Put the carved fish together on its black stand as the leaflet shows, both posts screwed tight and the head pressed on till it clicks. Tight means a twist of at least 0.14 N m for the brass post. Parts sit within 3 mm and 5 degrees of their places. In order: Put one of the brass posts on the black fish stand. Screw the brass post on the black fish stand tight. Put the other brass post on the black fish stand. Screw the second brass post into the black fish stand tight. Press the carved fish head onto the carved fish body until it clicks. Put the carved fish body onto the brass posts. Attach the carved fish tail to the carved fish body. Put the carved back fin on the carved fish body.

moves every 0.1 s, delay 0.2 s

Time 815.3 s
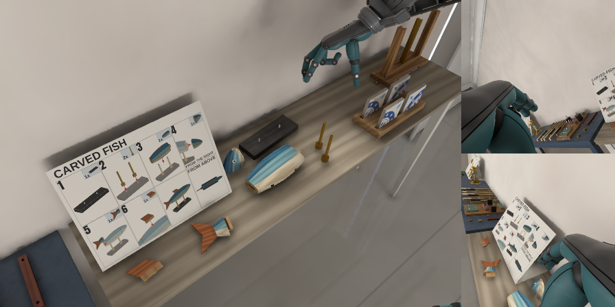C549 R558633419495593464401500513096t515488623i523606624m506606625r490540566e611633507 L586647285433574503574567497096t515512623i521394624m504394625r487393622e712641328

B504503547
B503503539
B503502531
B502501521
B501501511
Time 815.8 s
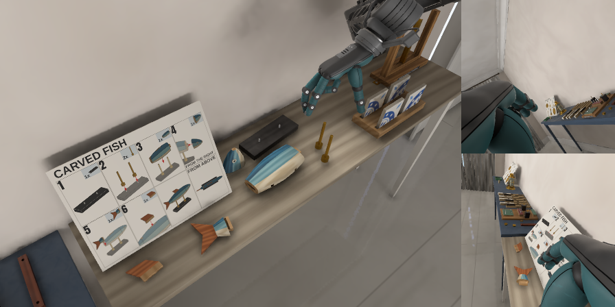C549 R556633395502593464400500494096t515488623i523606624m506606625r490540566e593633494 L610647269434574490573567511096t515512623i521394624m504394625r487393622e724641334

hold
hold
hold
hold
hold
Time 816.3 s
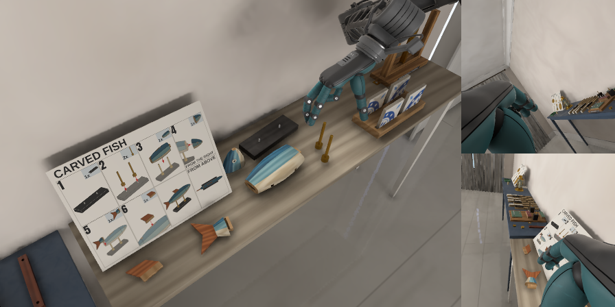C549 R556633393503593464400500492096t515488623i523606624m506606625r490540566e591633492 L612647268434574488573567512096t515512623i521394624m504394625r487393622e725641335

R485498506496501498500t500510501i500486501m500489500 L489507511503503502500
R471497513492503497500t500512501i500485501m500488500 L478514522505505503500
R469499516492503497500t500514501i500488500m500488500 L476515525505505503500
R477504514494503497500t500512500i501489500m500488500 L479512522504505503500
R482509514494504498500t500512500i501488500m500488500 L481511520504506502500
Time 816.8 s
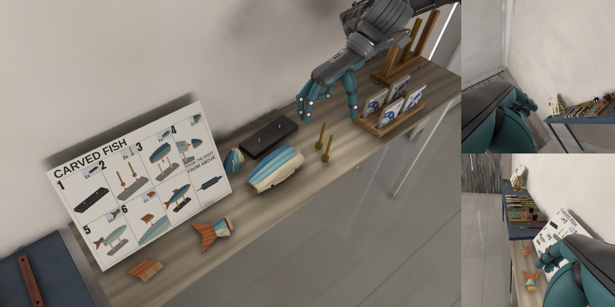C549 R546632397505590456400503494077t515500624i523591625m506594625r490540566e593633496 L605651276431572496571569512096t515512623i521394624m504394625r487393622e722644336

R483512517494504498500t500512500i500488500m500488500 L480511522505506502500e496502493
R485515519495504498500t500511500i500494500m500488500 L482510521504505502500e502496487
R489516518497504499500t500509500i500495500m500495500 L484508518503504502500e504493484
R492516516498504500500t500502500i500496500m500495500 L482508520503505502500e500496484
R494517516498504500500t500503500m500497500 L480510523503506502500e494503490
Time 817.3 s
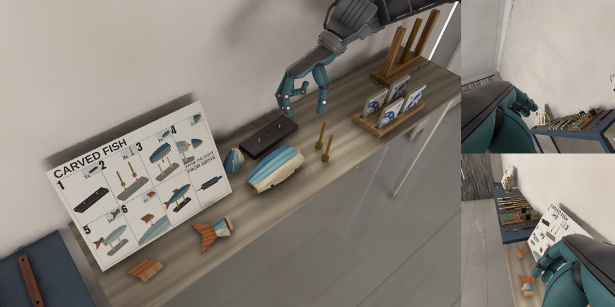C549 R539638405505585448400506500046t515516625i524577625m506577625r490540566e600636504 L595656286428570507570571511096t515512623i521394624m504394625r487393622e720645332

R496520520498504499500t500504499i500497499m500496499 L481509523503506502500
R497523523498505499500t501516497i499492499m500492498r500500498 L483508521502505501500
R499523521499504500500t500505499i500497499m500497499r500500499 L483507521502505501500
R501521518500504500500t500496501i500503501m500502501r500500501 L482507522502506502500
R503521519500504500500r500500501 L481508524502507502500
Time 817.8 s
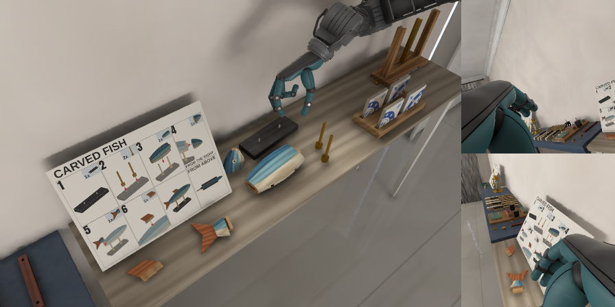C549 R536649415502584445401508508027t516528623i523569625m506570624r490540565e609638512 L586661298428567518569572507096t515512623i521394624m504394625r487393622e715648328

R505523521501503500500e519497519 L482508525502507501500
R507524522501503500500e519496519 L484507524501506501500
R508524522501503500500e520497518 L485506522501505501500
R509524521502503501500e520497516 L484506524501506501500
R509523520502503501500 L482506526501507501500
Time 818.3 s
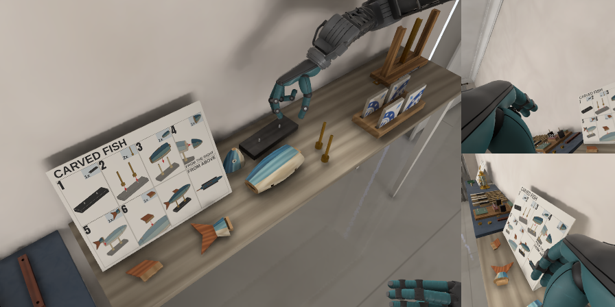C549 R539661426499584446401508514038t515521624i524574626m506573625r490540566e619637522 L576665312428564528567574502096t515512623i521394624m504394625r487393622e708653328

R511524521502502500500 L483506525501507501500
R514525522502502500500 L485505523500506501500
R515524521503502500500 L486506523500506500500
R514523520503502501500 L485506526500507500500
R515524520503502501500 L484506527500507501500e484506496
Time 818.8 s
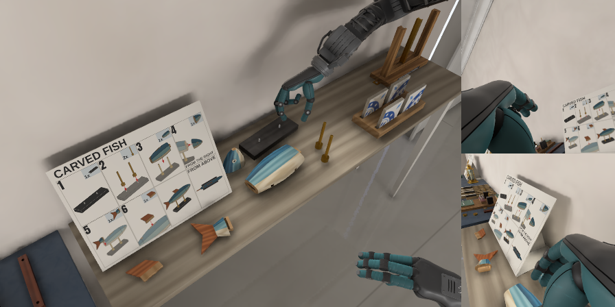C549 R545674438495586449402506519038t515520624i524574626m506573625r490540566e630634530 L567668326431562537566575495096t515512623i521394624m504394625r487393622e700657327

R519526522503502500500 L485506527500507501500
R520525521503501500500 L487505524499506501500
R519523520504501501500 L488505523499506501500
R520523519504501501500 L487505526499507501500
R523525519504500500500e514488510 L486506529498508501500
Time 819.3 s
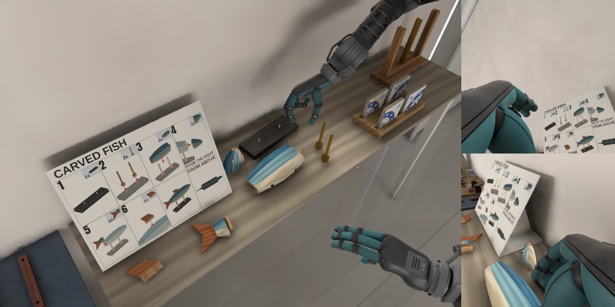C549 R554687449493589455403504522038t515520624i524574626m506573625r490540566e641630536 L560671340435562545563576486096t515512623i521394624m504394625r487393622e692660326

R527530522505500500500 L487506527498507501500
R532534525505500500500 L489505524498506500500
R533532522505500500500 L490505524498506500500
R527526518504500500500 L488505526498507501500
R515515510 L487506528497508501500
